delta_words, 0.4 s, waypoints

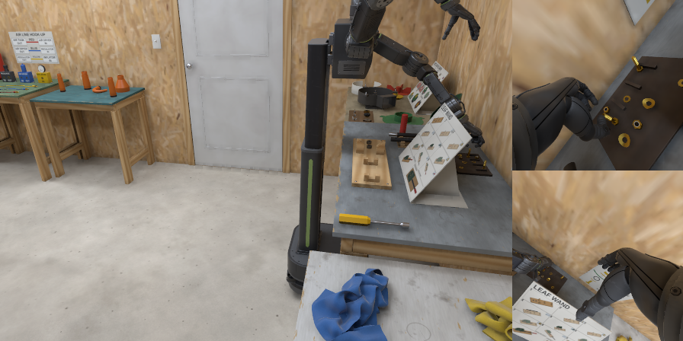R 740 178 1454, 0 100 0, 97 0 -24, 81, tips 13 -10 103, 18 89 104, 3 90 105, -11 90 102, -24 88 86. L 938 656 1545, 9 99 -6, -85 10 52, 12, tips 14 -22 91, 15 -56 92, 5 -36 62, -8 -34 56, -18 -32 50. Base. Camera 1595, -1 43 90, 100 3 0

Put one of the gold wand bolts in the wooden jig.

R right 0 tipaway 0 L left 1 down 18 away 3 tipaway 0 close 1t500500500i500500500m500500500r500500500l500500500
